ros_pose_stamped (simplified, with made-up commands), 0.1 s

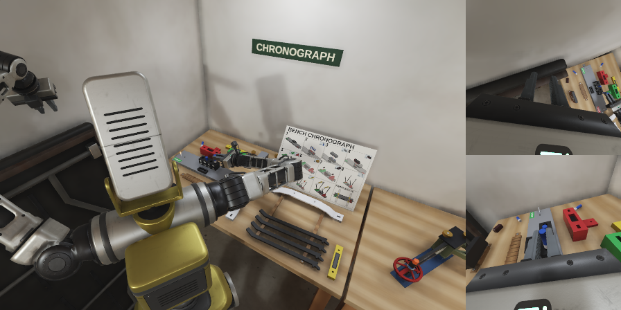R 549 -358 106, 83 50 -26, 51 -86 0, 13. L 518 236 539, 57 0 -82, 0 -100 0, 26. Base. Camera -395 -17 886, 72 -34 -61, -43 -90 -1
right_pose: {position: {x: 0.5490, y: -0.3580, z: 0.1063}, orientation: {x: -0.765, y: -0.211, z: -0.586, w: 0.162}}
right_gripper: {position: 0.0128}
left_pose: {position: {x: 0.5179, y: 0.2356, z: 0.5387}, orientation: {x: 0.954, y: 0.001, z: 0.300, w: 0.001}}
left_gripper: {position: 0.0263}
base: {forward: 0.0000, left: 0.0000, turn_left: 0.000}

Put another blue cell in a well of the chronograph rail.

right_pose: {position: {x: 0.5486, y: -0.3595, z: 0.1016}, orientation: {x: -0.765, y: -0.211, z: -0.586, w: 0.163}}
right_gripper: {position: 0.0087}
left_pose: {position: {x: 0.5178, y: 0.2356, z: 0.5388}, orientation: {x: 0.954, y: 0.001, z: 0.300, w: 0.001}}
base: {forward: -0.0003, left: 0.0000, turn_left: 0.000}
